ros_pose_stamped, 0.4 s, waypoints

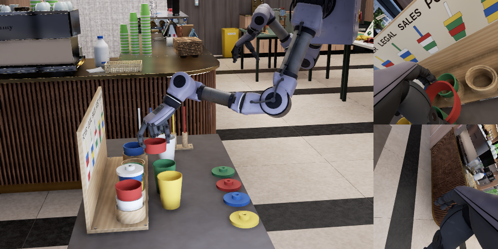R 420 -300 335, -12 -29 -95, 99 -8 -10, 96, tips 15 -12 123, 26 105 124, 5 106 125, -16 106 122, -40 102 103. L 500 486 163, -1 0 -100, -66 -75 1, 74, tips 15 -2 125, 25 -91 126, 5 -91 125, -12 -43 56, -28 -40 51. Base. Camera -201 1726 670, 40 -86 -30, -91 -42 -2
right_pose: {position: {x: 0.4201, y: -0.2997, z: 0.3348}, orientation: {x: 0.722, y: 0.673, z: -0.145, w: 0.064}}
right_gripper: {position: 0.0960}
right_thumb: {thumb_x: 0.0150, thumb_y: -0.0120, thumb_z: 0.1231}
right_index: {index_x: 0.0259, index_y: 0.1054, index_z: 0.1244}
right_middle: {middle_x: 0.0050, middle_y: 0.1063, middle_z: 0.1253}
right_ring: {ring_x: -0.0161, ring_y: 0.1062, ring_z: 0.1217}
right_little: {little_x: -0.0397, little_y: 0.1020, little_z: 0.1032}
left_pose: {position: {x: 0.4999, y: 0.4862, z: 0.1633}, orientation: {x: 0.936, y: -0.351, z: -0.003, w: 0.002}}
left_gripper: {position: 0.0741}
left_thumb: {thumb_x: 0.0147, thumb_y: -0.0021, thumb_z: 0.1247}
left_index: {index_x: 0.0245, index_y: -0.0912, index_z: 0.1258}
left_middle: {middle_x: 0.0050, middle_y: -0.0911, middle_z: 0.1253}
left_ring: {ring_x: -0.0118, ring_y: -0.0430, ring_z: 0.0557}
left_little: {little_x: -0.0277, little_y: -0.0399, little_z: 0.0512}
base: {forward: 0.0000, left: 0.0000, turn_left: 0.000}

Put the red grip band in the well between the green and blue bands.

right_pose: {position: {x: 0.4206, y: -0.2994, z: 0.3351}, orientation: {x: 0.723, y: 0.674, z: -0.137, w: 0.062}}
left_pose: {position: {x: 0.5809, y: 0.4592, z: 0.1251}, orientation: {x: 0.916, y: -0.401, z: -0.001, w: 0.001}}
left_gripper: {position: 0.0598}
left_thumb: {thumb_x: 0.0159, thumb_y: -0.0136, thumb_z: 0.1254}
left_index: {index_x: 0.0236, index_y: -0.0850, index_z: 0.1263}
left_middle: {middle_x: 0.0050, middle_y: -0.0853, middle_z: 0.1245}
left_ring: {ring_x: -0.0116, ring_y: -0.0422, ring_z: 0.0556}
left_little: {little_x: -0.0273, little_y: -0.0392, little_z: 0.0511}
base: {forward: 0.0000, left: -0.0001, turn_left: 0.000}
